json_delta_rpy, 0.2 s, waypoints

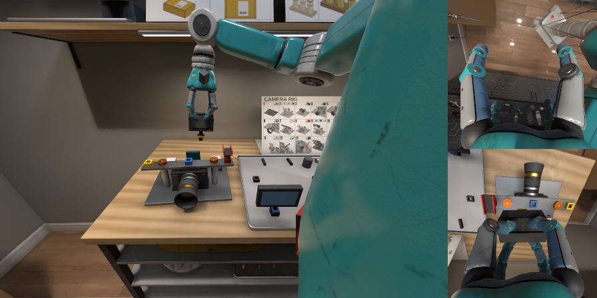R 438 -400 260, 2 13 -99, 100 -2 2, 24, tips 0 -18 121, 19 0 122, 0 20 122, -20 0 122. L 324 424 627, 0 0 -100, 0 -100 0, 126, tips 0 73 123, 73 0 123, 0 -73 123, -73 0 123. Base. Head -55 28. Camera 128 -75 387, 51 -72 -47, -82 -57 0

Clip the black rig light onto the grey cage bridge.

{"right": {"position": {"x": 47.3, "y": 43.2, "z": -8.4}, "rotation": {"roll": -1.8, "pitch": 0.0, "yaw": -1.0}, "grip": 0.08, "thumb": {"thumb_x": 0.0, "thumb_y": 26.0, "thumb_z": -18.0}, "index": {"index_x": -38.0, "index_y": 0.0, "index_z": -32.1}, "middle": {"middle_x": 0.0, "middle_y": -38.2, "middle_z": -31.3}, "ring": {"ring_x": 39.0, "ring_y": 0.0, "ring_z": -32.2}}, "left": {"position": {"x": -0.2, "y": 0.2, "z": -0.2}, "rotation": {"roll": 0.0, "pitch": 0.1, "yaw": 0.0}}, "base": {"forward": 0.2, "left": -0.1, "turn_left": 0.0}}
